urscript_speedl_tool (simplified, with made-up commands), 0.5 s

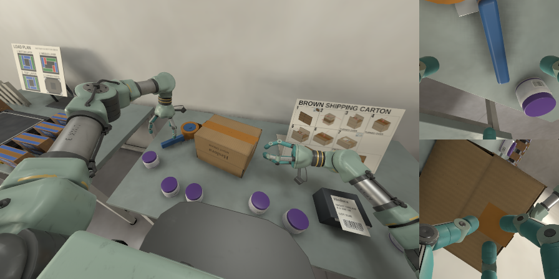R 237 449 365, -90 24 36, -22 -97 9, 28, tips 0 -22 147, 19 11 147, -19 11 146. L -233 489 549, -17 97 -18, 77 1 -64, 122, tips 0 69 147, 59 -34 146, -60 -34 148. Base. Head 14 45. Camera 591, 0 71 70, 100 0 0

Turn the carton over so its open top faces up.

right: speedl(in_tool([-0.006, -0.009, 0.032, 0.00, 0.00, 0.00]), a=5)
right: rq_move(204)
right: set_thumb([0.000, 0.000, 0.000])
right: set_index([0.000, 0.000, 0.000])
right: set_middle([0.000, 0.000, 0.000])
left: speedl(in_tool([0.033, 0.042, -0.021, -0.31, 0.32, 0.84]), a=5)
left: rq_move(102)
left: set_thumb([0.000, -0.022, 0.000])
left: set_index([-0.035, 0.021, 0.000])
left: set_middle([0.034, 0.019, -0.001])
set_base([0.000, 0.000, 0.000])
set_head([0.00, 0.00])
